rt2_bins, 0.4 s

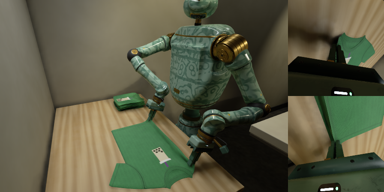R 326 -10 29, 39 2 -92, 92 3 39, 4. L 312 379 28, 40 1 -92, 91 3 40, 4. Base. Camera 694 754 560, -36 -84 -40, -92 39 0

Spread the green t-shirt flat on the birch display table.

0 125 128 131 128 128 128 179 126 127 131 127 129 130 178 128 128 128
